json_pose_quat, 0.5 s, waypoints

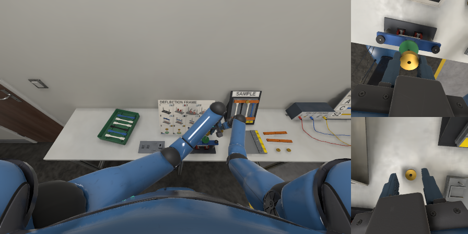R 604 -395 55, 30 7 -95, 25 -97 0, 46. L 464 -202 238, 0 0 -100, 0 -100 0, 34. Base. Head 0 54. Camera 104 -1 896, 59 0 -81, 0 -100 0
{"right": {"position": [0.604, -0.395, 0.055], "rotation": [0.018, -0.980, -0.124, -0.154], "gripper": 0.046}, "left": {"position": [0.464, -0.202, 0.238], "rotation": [0.001, -1.000, -0.002, 0.002], "gripper": 0.034}, "base": [0.000, 0.000, 0.000], "head": [0.001, 0.942]}

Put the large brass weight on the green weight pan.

{"right": {"position": [0.604, -0.395, 0.056]}, "left": {"position": [0.458, -0.202, 0.230], "gripper": 0.000}}
